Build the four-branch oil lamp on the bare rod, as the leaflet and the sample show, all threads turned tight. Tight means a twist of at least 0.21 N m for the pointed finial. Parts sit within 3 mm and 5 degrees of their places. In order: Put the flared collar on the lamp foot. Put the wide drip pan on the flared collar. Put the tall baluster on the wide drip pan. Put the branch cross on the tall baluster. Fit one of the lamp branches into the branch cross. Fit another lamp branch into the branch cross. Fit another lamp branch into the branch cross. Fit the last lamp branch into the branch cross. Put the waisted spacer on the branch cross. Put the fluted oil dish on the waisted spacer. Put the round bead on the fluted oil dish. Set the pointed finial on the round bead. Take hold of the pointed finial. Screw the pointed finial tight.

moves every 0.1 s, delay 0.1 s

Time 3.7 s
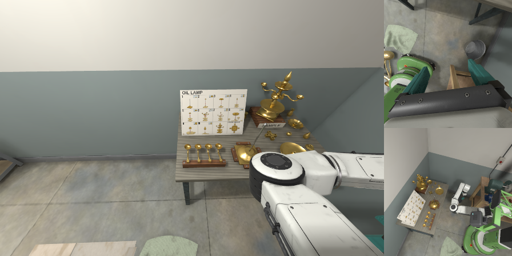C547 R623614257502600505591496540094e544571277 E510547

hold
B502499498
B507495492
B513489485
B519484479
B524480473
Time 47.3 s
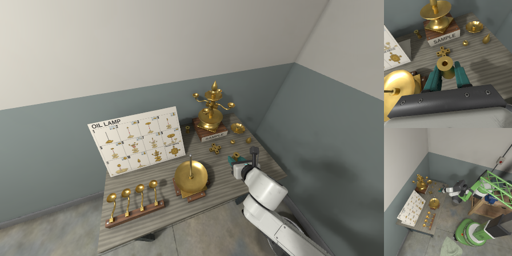C547 R548635326490561579599500513033e601601210 E510547

B485503500
hold
hold
hold
hold
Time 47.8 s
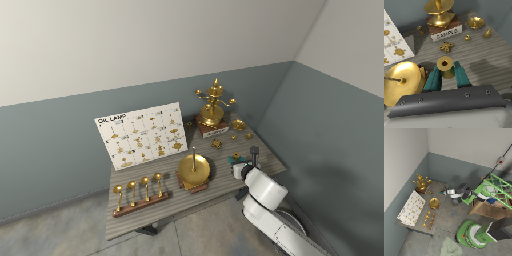C547 R548635326489561578599500513033e601601210 E510547

hold
R495492499500499500500
R489483498500497500500
R481472497500495500500
R475465496500494500500
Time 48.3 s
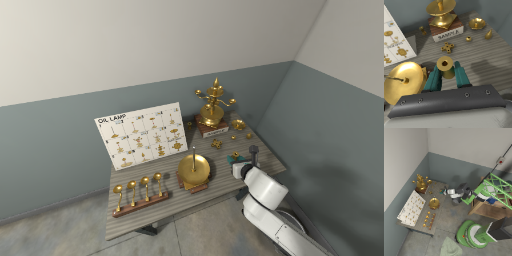C547 R546632326488561578599500515033e602599211 E510547

R471460495500493500500e506487521
R469457495500492500500e505487523
R469456495501492500500
R469457496501492500500
R471458496500492501500
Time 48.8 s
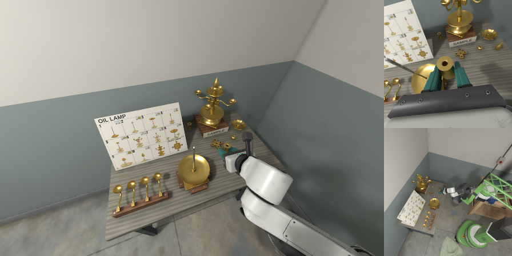C547 R531612323478561576596500528033e605592223 E510547

R473461496500493501500
R479470496500495500500
R486480497500496500500
R493489499
hold
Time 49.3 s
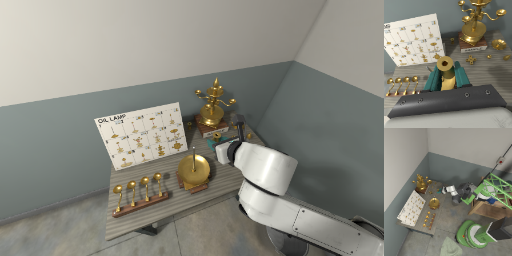C547 R519595322470561573593500538033e606583236 E510547

hold
hold
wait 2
R500500499
R500500498
hold
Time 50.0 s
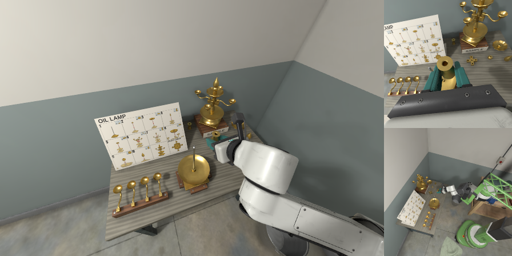C547 R518595322469561573592500538033e606583236 E510547

hold
hold
R490500501e491506506
R478501502
R466502503
R461502504
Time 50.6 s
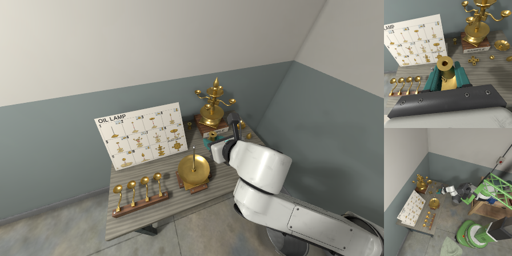C547 R514595322469561573592500539033e602585239 E510547

R467503504
R478504502
R489506500501500500500
R496508500
R500510500
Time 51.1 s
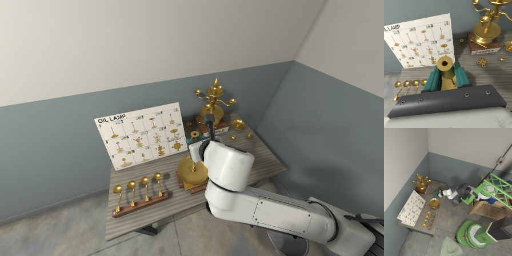C547 R501597324470561573592500538033e592587248 E510547

R501511500
R500520499
R500530499e496516485
R500539499e495520480
R500543500e495519480
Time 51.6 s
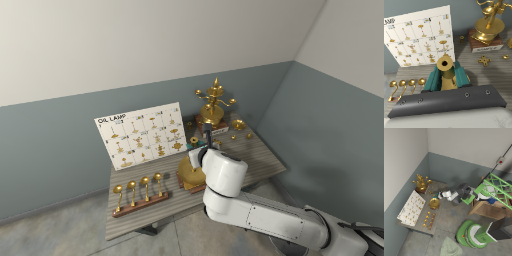C547 R500607324470561573592500538033e591592243 E510547

R500546500e494518480
R500546499e493517481
R500546499e492516482
R501545499e491515484
R501539499e491513486
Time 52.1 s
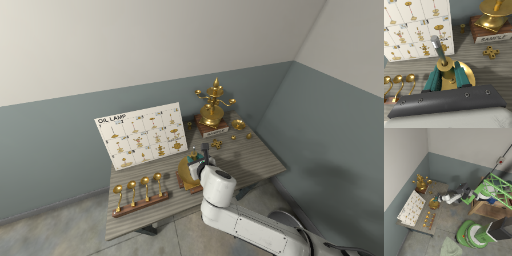C547 R500631324470561573592500538033e588601234 E510547

R500531499e492510489
R500521500e494507493
R500514499e496505495
R501506499
hold
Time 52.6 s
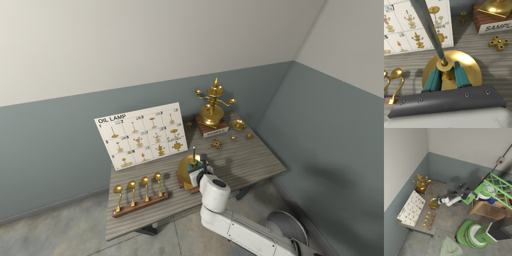C547 R500646324470561573592500538033e584606228 E510547

hold
R500501500499500500521
hold
hold
hold
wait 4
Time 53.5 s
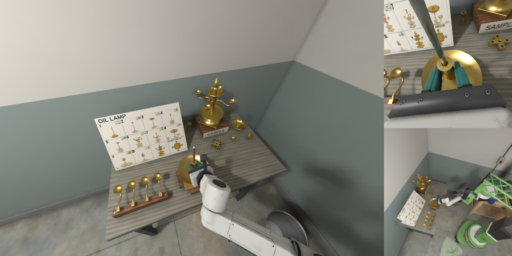C547 R500647324469561573592500538033e584606228 E510547

hold
hold
hold
hold
R502496496
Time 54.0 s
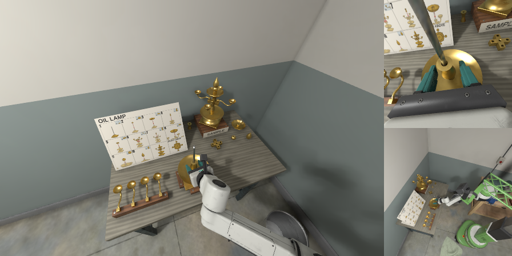C547 R500647324469561573592500538054e584606229 E510547

R505490488
R514485480
R526482472500501500500
R539486477500502500540e533488472
R548495490500503500500
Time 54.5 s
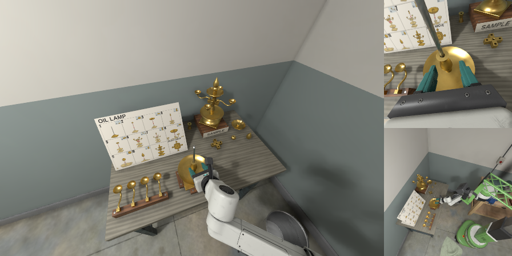C547 R506641316470561573592500538054e592603223 E510547

R547502511500503500500
R540504533501503500500
R533503547501503500500e504488520
R530503551500502500500e501488526
R529502550500502500500
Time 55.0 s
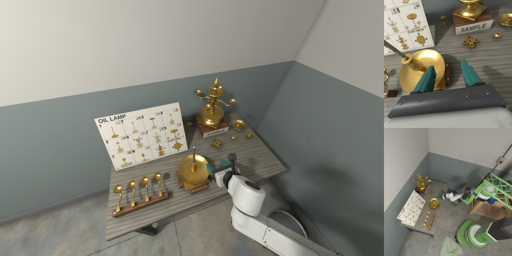C547 R527641325474560575594500533067e602596221 E510547

R529503550500502500500
R526506551500503500500
R519512553
R508520551501501500500
R498526547
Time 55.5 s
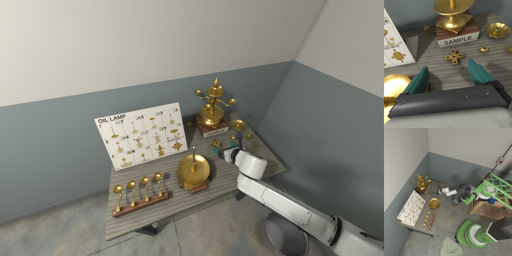C547 R541645351476561576595500530094e599589237 E510547

R492527537
R491522527
R495514515
R497506506
hold
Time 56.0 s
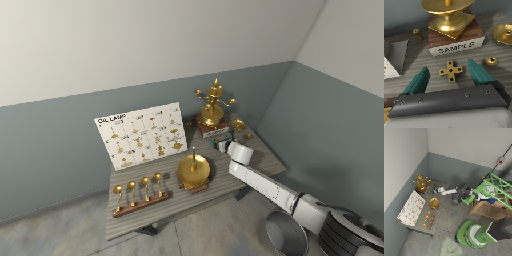C547 R539656369476560576596500530094e583591251 E510547

hold
hold
R500507505500501500500
R499515510
R498521511
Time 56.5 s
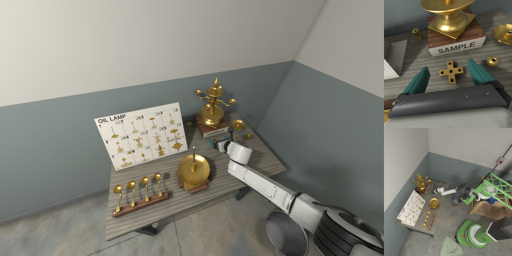C547 R539657370477560577596500529094e581592251 E510547

R499521509
R499521505
R500517502
R500510500
R500503499
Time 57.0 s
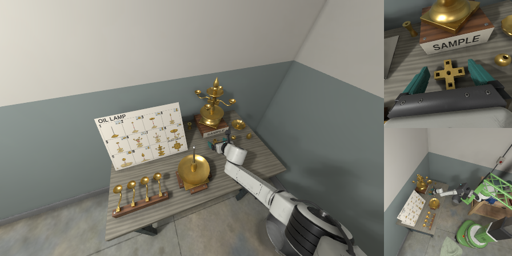C547 R538667374477560577596500529094e568596255 E510547

hold
R501499500500501500460
R500500500500500500460
R500500500500500500460
hold
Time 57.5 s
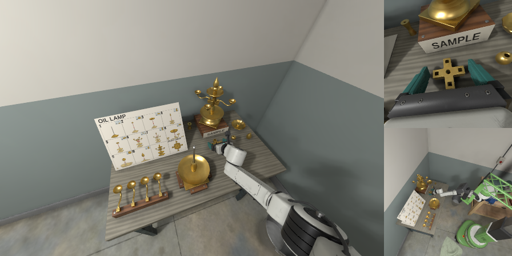C547 R538669374477560577596500529094e567596254 E510547

R500499500500500500460
R499499500500500500460
R500499500500500500460
R500499500500500500490
R500499500500500500490
R500499500500500500490
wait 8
R500489500
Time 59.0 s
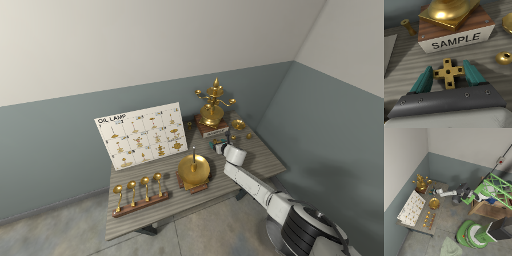C547 R538669374477560577596500528073e567596254 E510547

R499478498
R495465493e533489494
R489459485e537489490
R483457477500499500500e535491487
R479459471e530493486
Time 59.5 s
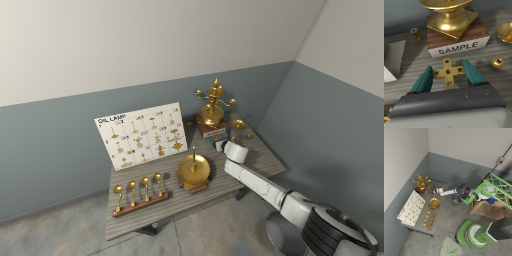C547 R536657371478560577596500528073e579592252 E510547

R478459470
R482456471500499500500
R488453474
R493451476
R498450478501499501500
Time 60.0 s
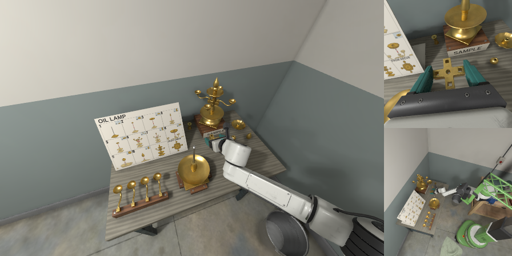C547 R528638357477561576596500529073e593587246 E510547

R500449479
R498449479500499500500e520478499
R492450477
R483455474500499500500
R474461472
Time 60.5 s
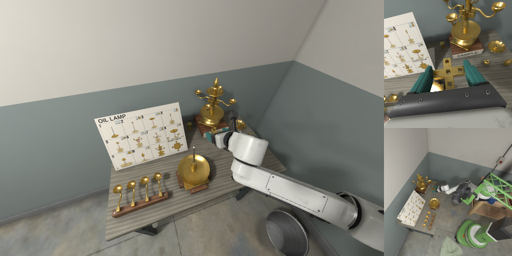C547 R525610344476561576595500530073e604576245 E510547

R465470471501499500500
R460477471501499500500
R458482472
R460486474
R471496482
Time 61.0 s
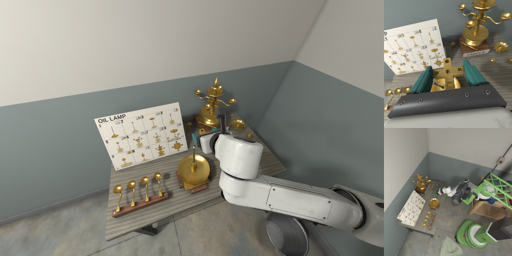C547 R508596329475560576595499532073e600574252 E510547

R484505490
R494506496500499500500
hold
R500499499
hold
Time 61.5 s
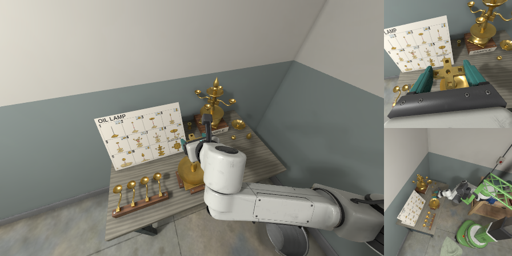C547 R500597324474560575595499533073e595576255 E510547

hold
R500503499
R501507499501500501500
R501508499
R501508500
R500513500
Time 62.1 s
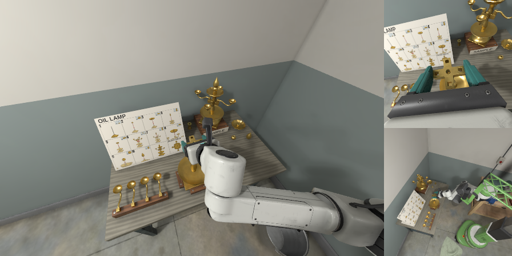C547 R500600324474560576595500533073e595578253 E510547

R500520500e497513491
R500530499e496518487
R500538499
R500543499500500500500
R500542499
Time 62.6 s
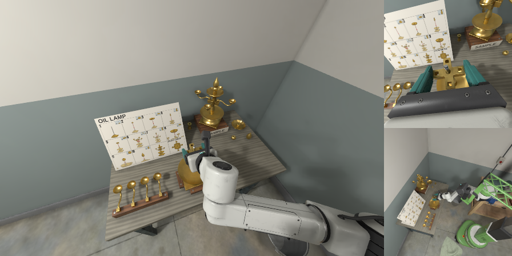C547 R500612324474560576595500532073e594585248 E510547

R500536499
R501528499
R501518499
R500511499
R500505500
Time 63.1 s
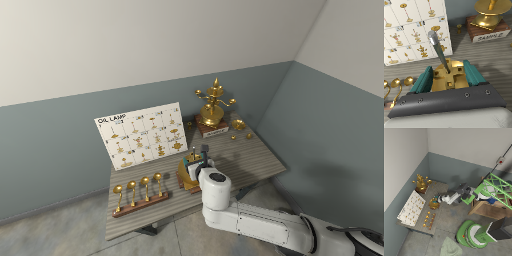C547 R500630324474560576595500532073e591592243 E510547

hold
hold
R500500500500500500518
hold
hold
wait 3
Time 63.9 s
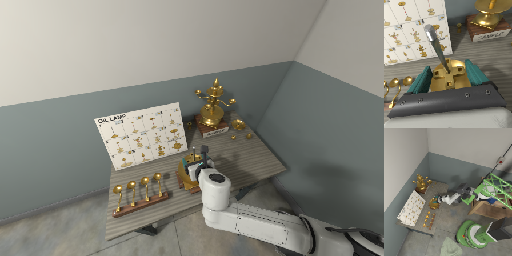C547 R500631324474560576595500532085e591592242 E510547

hold
hold
R501497496
R503491489
R502485480498500499500e507497496
R498481472493500497500e504493504
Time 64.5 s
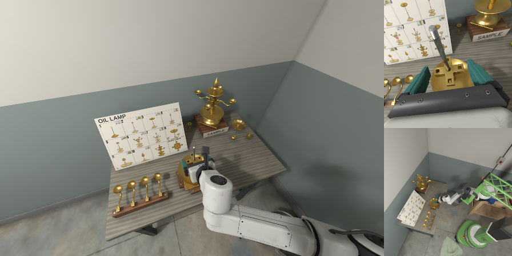C547 R501629321474560576595500532091e592592242 E510547

R489482472488500496460
R480488478485500495460
R474495483483500494460
R472499485482500493500
R471503485482500493460
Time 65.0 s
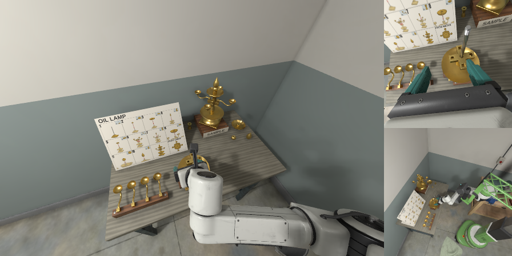C547 R493623309480578559595500532083e588588251 E510547

R470508486482500494460
R468516487482500494467
R465525488482500494500
R464531488482500494500
R465533488483500494500
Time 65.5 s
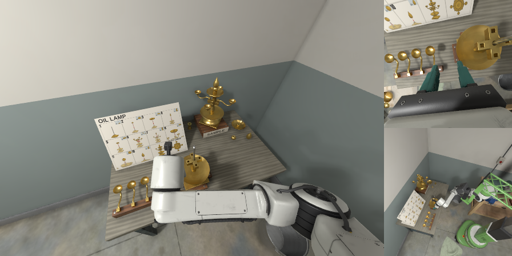C547 R476632303489595531595500532040e567585264 E510547

R470531489483500494500
R478526490483500494500
R486520491483500494500
R492515491483500495500
R496512492482500495500
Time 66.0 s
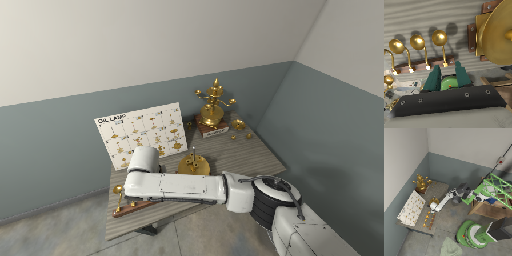C547 R464646297501600500595499533036e546585269 E510547

R499510492482500494500
R500508493483500494500
R502507493484500495500
R502504495488500496500
hold
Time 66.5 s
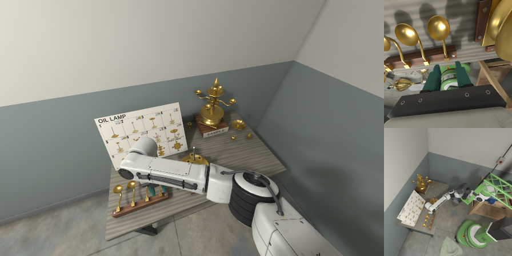C547 R464651294510595470595500533036e534582271 E510547

R500500499
R501500500
hold
hold
hold
R500506500
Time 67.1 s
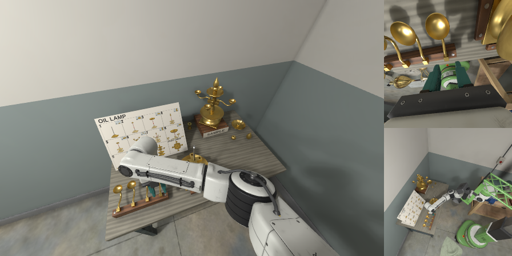C547 R464651293511594468595500533036e532581271 E510547

R499513500
R499517499
R499518499
R500516499
R500513500
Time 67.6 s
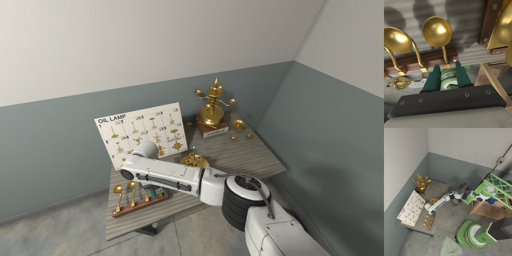C547 R463658293511594468595500533036e529583269 E510547

R500507501
hold
hold
R500499499500501500464
hold
R500500500500500500500
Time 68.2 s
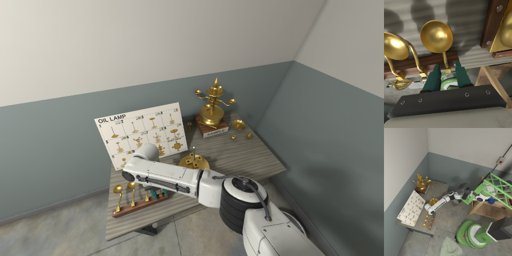C547 R464661293511594468595500532036e528584269 E510547

hold
hold
hold
hold
hold
